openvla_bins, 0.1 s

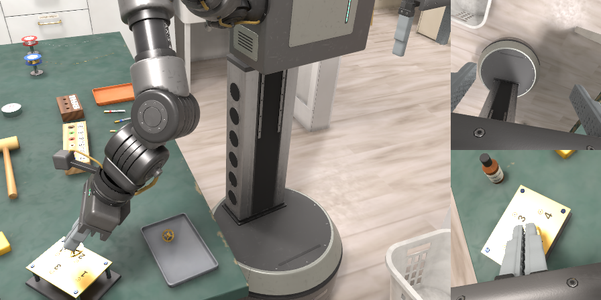R -257 153 717, -60 71 37, -18 -57 80, 2. L 369 -202 801, -1 82 57, -87 28 -41, 110. Camera 634, 1 -82 -57

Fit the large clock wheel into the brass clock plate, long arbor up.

128 128 128 128 128 128 0 128 128 128 128 128 128 255
